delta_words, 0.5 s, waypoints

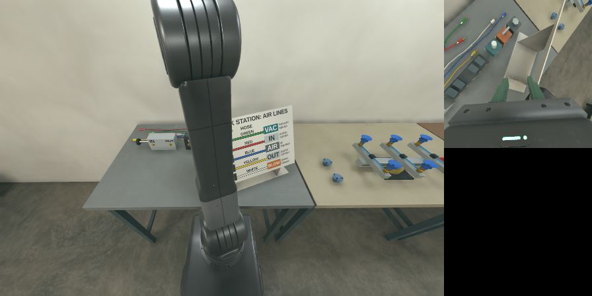R 0 317 595, 44 90 -2, 67 -34 -66, 40. Base. Head 0 45. Camera 707, 0 70 71, 100 0 0

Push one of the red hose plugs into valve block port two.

R right 121 down 16 near 20 tipnear 3 cw 20 tipright 13 B500500500
